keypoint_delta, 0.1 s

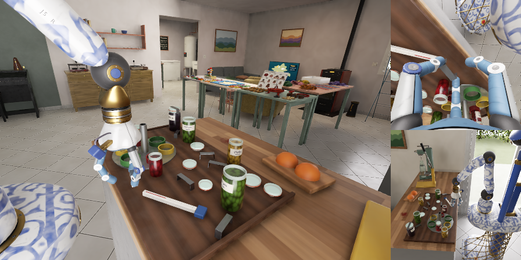R -166 295 406, 1 100 0, -80 1 61, 48, tips 0 -33 147, 26 15 146, -28 17 147. Base. Camera 366, 1 38 93, 100 -3 0

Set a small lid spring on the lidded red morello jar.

R493464533495501505500501497t500502499i501501500m501498499 B500500500
